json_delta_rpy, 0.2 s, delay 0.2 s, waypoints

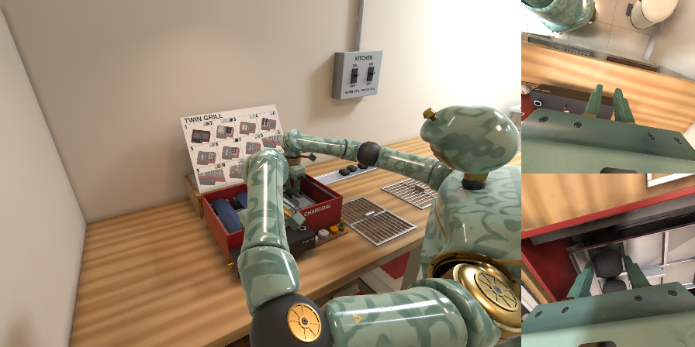R 661 -182 78, 0 0 -100, -88 47 0, 55. L 479 264 180, 0 -1 -100, 48 88 -1, 21. Base. Camera 210 653 606, 53 -73 -43, -82 -57 -4

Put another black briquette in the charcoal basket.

{"right": {"position": {"x": -0.9, "y": -1.7, "z": 66.9}, "rotation": {"roll": -0.1, "pitch": -0.2, "yaw": -0.5}}, "left": {"position": {"x": -0.1, "y": 0.2, "z": 0.2}, "rotation": {"roll": 0.2, "pitch": -0.2, "yaw": -0.3}}, "base": {"forward": -0.2, "left": -0.4, "turn_left": 0.0}}
